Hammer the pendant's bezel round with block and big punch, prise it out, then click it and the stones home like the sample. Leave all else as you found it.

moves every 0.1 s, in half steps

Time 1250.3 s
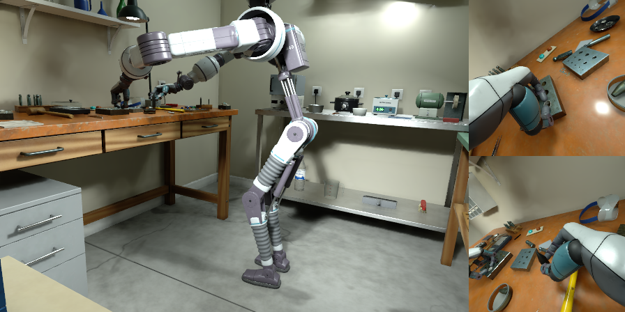C512 R377525771471557423407502536003t522543652i524576654m509555579e509436833 L347538693496600502587505451004t524459633i527426635m509445579e426470577

R501466502 L502482499
R505462504 L504470503t501494498i501507497m500499500
R507464508 L506462506t501497499i501505498
R508468514 L507456512e495480503
R511474517 L508454514t501496498e493478504
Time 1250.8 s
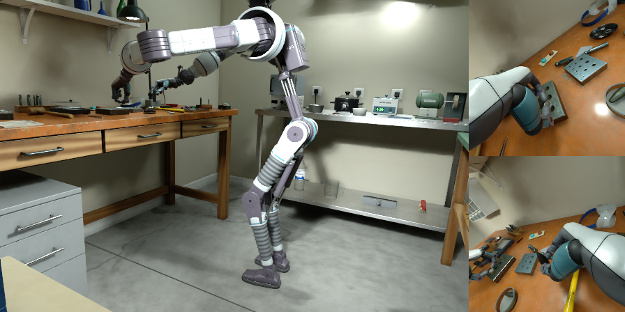C512 R378516773471557423407502536003t522543652i524576654m509555579e510427833 L348529694496600502587505451004t524460633i527427636m509444579e425467577

R510482515 L507462512
R508492511 L506476506
R503494505 L502488504
R500496500 L500496500
hold
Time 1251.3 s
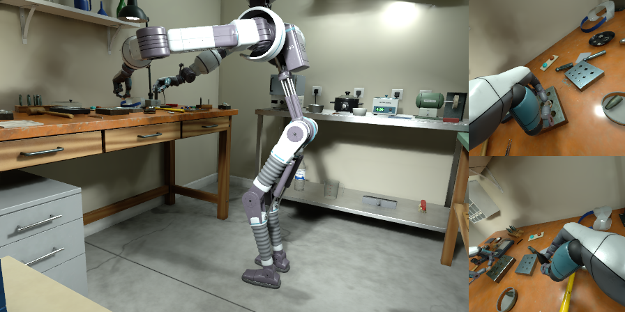C512 R380513775471557423407502536003t522543652i524576654m509555579e512423833 L350523696496600502587505451004t524460633i527427636m509444579e424465578

hold
hold
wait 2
R505498509
R512498518498498501500
R522496531498496501500e511484503 L504500503
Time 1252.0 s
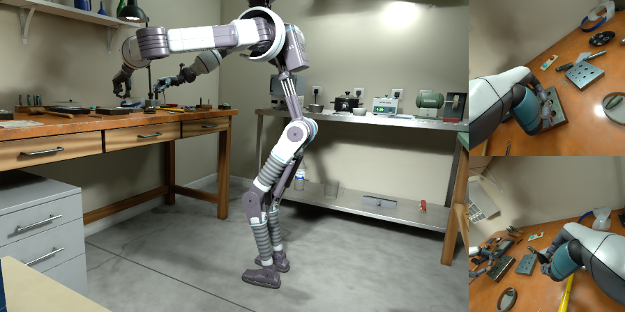C512 R381513777472556422406502535003t522543652i524576654m509555579e512421833 L349523696496600502587505451004t524460633i527427636m509444579e424465578

R529496545500494500500e520482507 L506500506
R538496561500492500500e530484513 L515498515
R546496571500490500500e537492518 L525498525500502500500
R550496578500488500500e547502524 L538500536
R550490580500488500500e548508526 L548496549500502500500
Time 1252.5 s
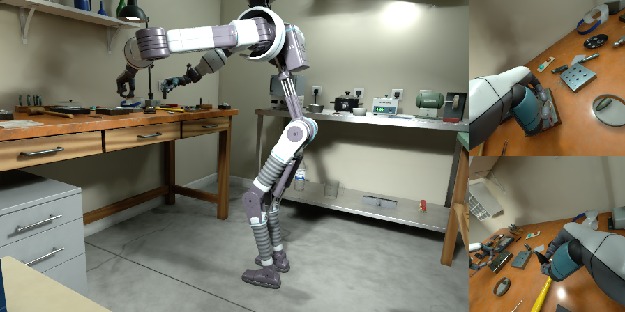C512 R391512794477556420404501528003t522543652i524576654m509555579e521419837 L355523701496600503586505450004t524460633i527427636m509444579e423465579

R555498579500488500500e549520528 L560502559500504500500
R551496581500490500500e557524528 L564498563498504501500
R551492581500490500500e558530527 L568494565500504500500
R555498579500490500500e557536526 L568500565499504498500
R555498579500490500500e556542524 L569498567499504498500t501495498i501505498
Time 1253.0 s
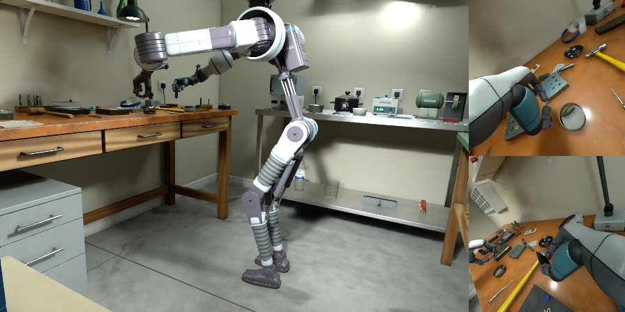C512 R406511815486557419402501518003t522543652i524576654m509555579e537426845 L372523718496600502585505447004t524460633i527427636m509444579e419468589

R553498580498490501500e553548521 L567498568500504500500i500504498
R555500579498492501500e551544518 L566500566500504500500
R554500578500492500500e546540513 L566500566500504500500t500496498
R554494578500492500500 L567498568500504500500
R556500577500492500500 L567502568499506498500
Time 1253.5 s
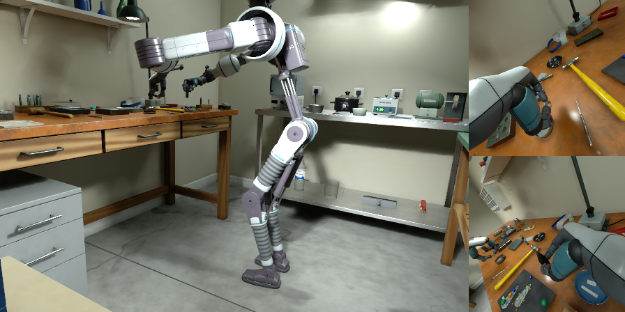C512 R422511837492557418401501511003t522543652i524576654m509555579e550437849 L390522737496600503583505444004t524460633i527427636m509444579e415472604

R555502575500492500500 L564504567499506498500e486512567
R552502574500492500500 L563502568500504500500e487510569
R549504564500494500500e514526504 L565502569500504500500e489512572
R545510553500494500500e515530503 L567502568500506500500e493514575
R543516540e510522501 L565502569e496512575
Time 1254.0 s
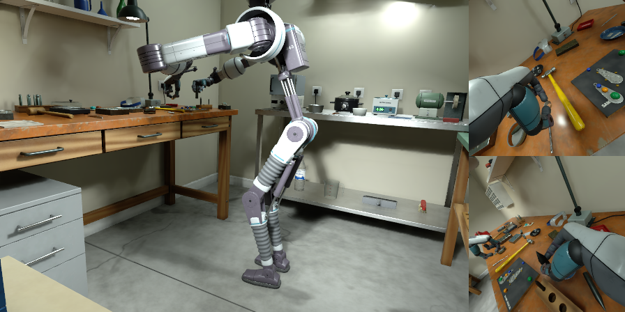C512 R436513855497557418400501504003t522543652i524576654m509555579e554442850 L408523755497600502580504440004t524460633i527427636m509444579e412476624

R535518526 L564502567500504500500e499512578
R527520515499498498500 L561506562500504500500e502514574
R519520506 L558510560500504500500e505516571
R512514500 L550512554e506514565
R509508500 L548516549500502500500e509514559
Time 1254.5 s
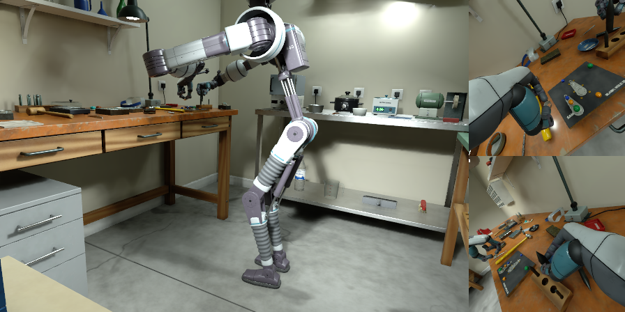C512 R443518860498556417400501503003t522543652i524576654m509555579e556445850 L424525773497600502578504438004t524460633i527427636m509444579e412479644

L543522540e509518550
L535522535503502501500e510518543
R500500500 L530520529e509516534
L522514524
L515512515
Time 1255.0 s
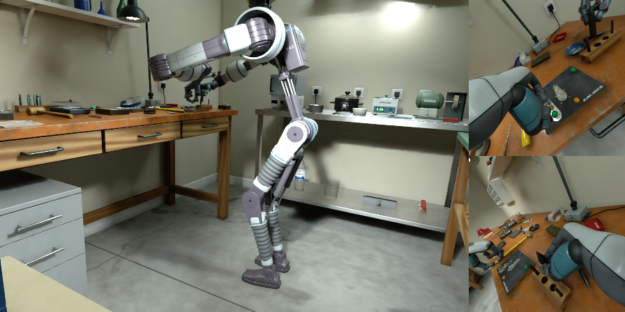C512 R443518860498556418400501503003t522543652i524576654m509555579e557445850 L433530782496600503577505437004t524460633i527427636m509444579e415483655

L511510508
L505504504
hold
hold
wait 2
Rt506530488
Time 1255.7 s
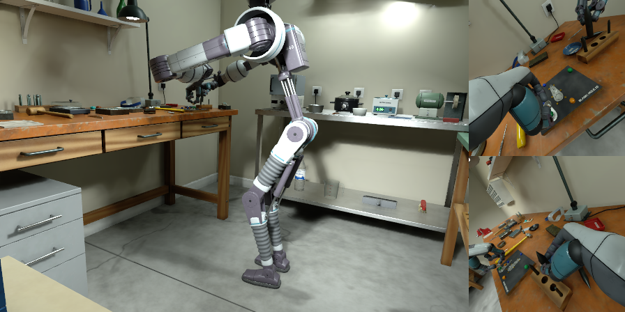C512 R443518860498556417400502503003t522543652i524576654m509555579e557445850 L434532783496600503577505437004t524460633i527427636m509444579e416484657

hold
hold
R504500495500500504500
R510500490500500509500
R515502482500500516500
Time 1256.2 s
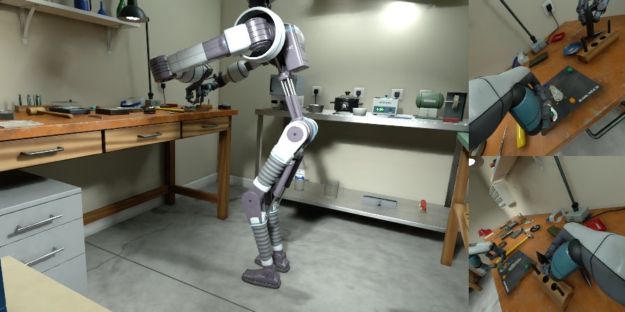C512 R445519858496557418400497503003t522543652i524576654m509555579e559446851 L434532783497600503577505437004t524460633i527427636m509444579e416484657

R518502479500500521500
R521504477500500521500
R520504478499500519500
R515506482500500516500
R513510491500500512500
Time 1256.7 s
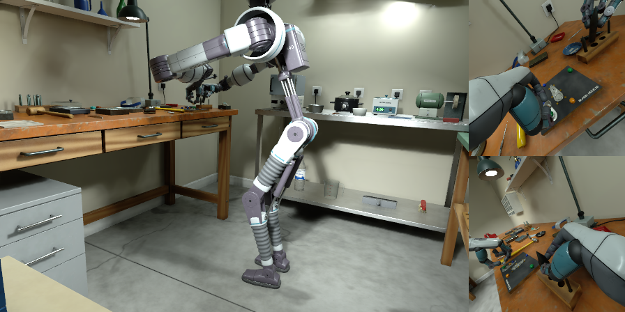C512 R449520853486556418402480503003t522543652i524576654m509555579e570449851 L434532783496600503577505437004t524460633i527427636m509444579e416484657

R507510496500500509500
R504508498498500505500
hold
hold
hold
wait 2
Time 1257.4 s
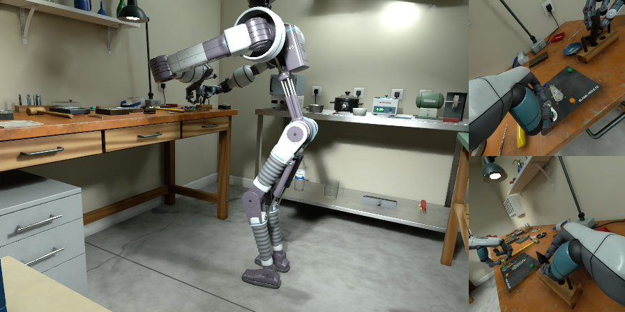C512 R450522852484554418403477503003t522543652i524576654m509555579e571451851 L434532783496600503577505437004t524460633i527427636m509444579e416484657

R503502501502500499500
R503504501
R504504500
R506504499
R506502499
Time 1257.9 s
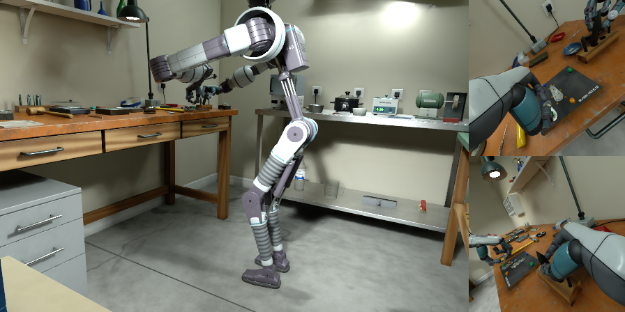C512 R451523852485555418403477503003t522543652i524576654m509555579e571451851 L434532783496600503577505437004t524460633i527427636m509444579e416484657

R504502500
R504502500501500497500
R503502501500500496500
R496502500499500489500
R489502501499500482500
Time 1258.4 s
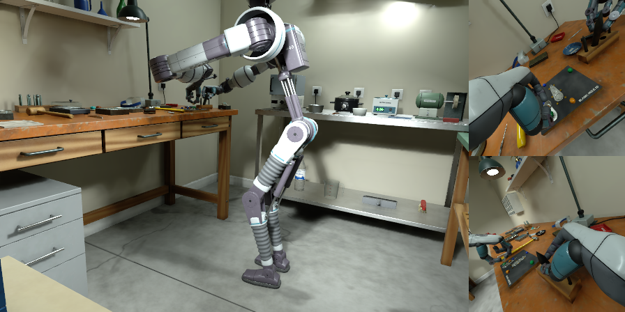C512 R451524852487555418402481503003t522543652i524576654m509555579e571451851 L434532783496600503577505437004t524460633i527427636m509444579e416484657

R487502501500500479500
R484502500501500477500
R487504501500500479500
R487504501500500484500
R493508499500500488500
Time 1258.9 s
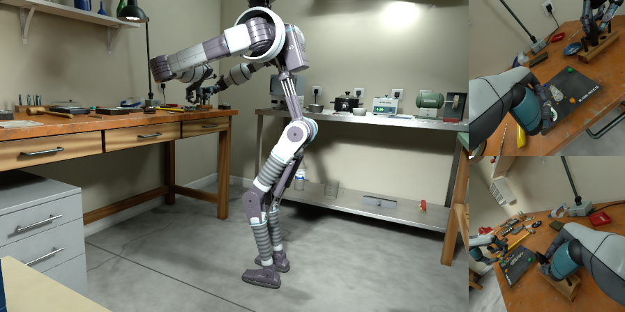C512 R448525852497557418400500503003t522543652i524576654m509555579e564447851 L434532783496600503577505437004t524460633i527427636m509444579e416484657

R496510500501500493500
R500512500
R500512500
R501510502
R500510500
